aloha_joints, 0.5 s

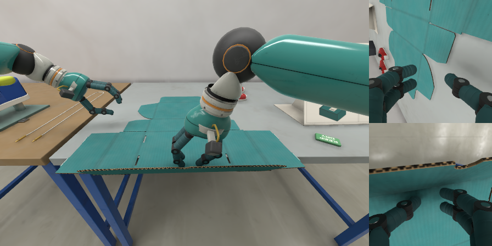R joints 57 32 -54 99 60 -82 -24, 432 -16 811, 7 26 -96, -3 97 26, 26, tips 0 -22 146, 12 21 147, -12 21 147. L joints 65 44 -48 35 121 -68 -89, 642 251 860, 25 -71 -65, -16 64 -75, 40, tips 0 29 145, 12 -28 146, -12 -28 146. Torso joints 482. Base. Head 0 32. Camera 198 0 1059, 85 0 -52, 0 -100 0
[1.137, 0.760, -0.838, 0.602, 2.105, -1.193, -1.560, 0.32, 0.000, 0.029, 0.145, 0.012, -0.028, 0.146, -0.012, -0.028, 0.146, 0.997, 0.552, -0.950, 1.722, 1.049, -1.438, -0.412, 0.21, 0.000, -0.022, 0.146, 0.012, 0.021, 0.147, -0.012, 0.021, 0.147, 0.482, 0.000, 0.000, 0.000, 0.000, 0.551]

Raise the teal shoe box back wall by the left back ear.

[1.073, 0.782, -0.799, 0.676, 2.128, -1.138, -1.587, 0.32, 0.000, 0.029, 0.146, 0.012, -0.028, 0.146, -0.012, -0.028, 0.146, 1.001, 0.550, -0.958, 1.687, 1.056, -1.425, -0.462, 0.21, 0.000, -0.023, 0.146, 0.012, 0.022, 0.146, -0.012, 0.022, 0.146, 0.482, 0.000, 0.000, 0.000, 0.001, 0.551]
